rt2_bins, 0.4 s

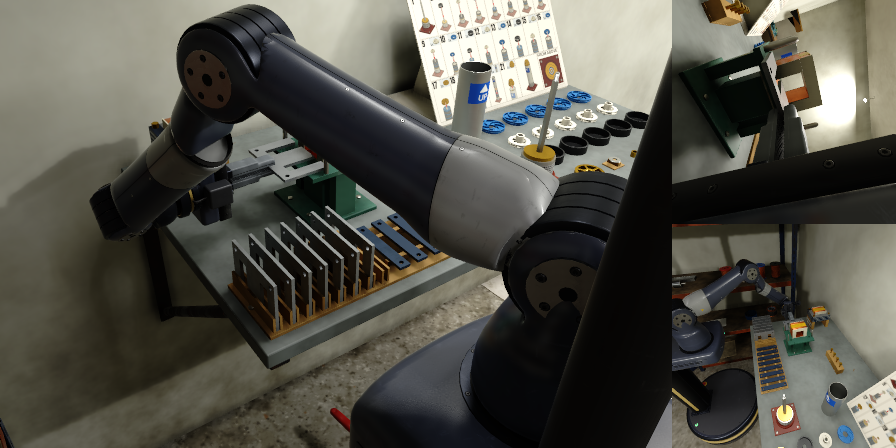R 580 30 99, 0 -100 1, 0 1 100, 5. Base. Camera -153 405 566, 67 -47 -58, -56 -83 1

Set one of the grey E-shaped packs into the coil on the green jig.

0 128 110 126 128 128 128 254 128 128 128
